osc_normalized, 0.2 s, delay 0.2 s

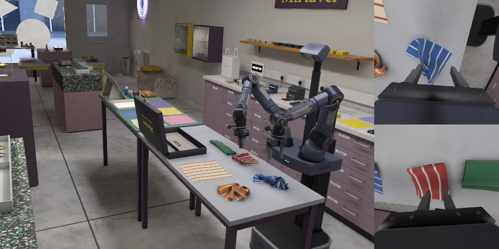R 417 -115 931, 0 25 -97, 0 -97 -25, 30. L 423 221 994, 0 0 -100, -100 0 0, 72. Base. Camera 1736 1719 1774, -42 -86 -30, -90 43 4

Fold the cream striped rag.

[-0.010, 0.051, 0.041, -0.120, 0.004, -0.001, 0.45, 0.000, 0.000, 0.000, 0.000, 0.000, 0.000, -0.30, 0.000, 0.000, 0.000]
